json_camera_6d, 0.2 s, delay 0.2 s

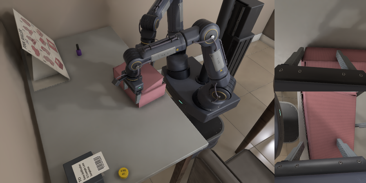R 38 -127 1051, -8 84 54, -80 26 -53, 90. L -28 12 975, -6 62 78, -56 -67 49, 90. Base. Camera 800, 1 -67 -74
{"right": {"position": [0.038, -0.127, 1.051], "rotation": [0.588, 0.476, -0.654, -0.804, 0.260, -0.535], "gripper": 0.090}, "left": {"position": [-0.028, 0.012, 0.975], "rotation": [-0.826, 0.411, -0.386, -0.561, -0.668, 0.489], "gripper": 0.090}, "base": [0.000, 0.000, 0.000]}

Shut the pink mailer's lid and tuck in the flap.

{"right": {"position": [0.044, -0.115, 1.070], "rotation": [0.582, 0.477, -0.658, -0.812, 0.291, -0.507], "gripper": 0.090}, "left": {"position": [-0.028, 0.012, 0.975], "rotation": [-0.826, 0.410, -0.386, -0.560, -0.669, 0.489], "gripper": 0.090}, "base": [0.000, 0.000, 0.000]}
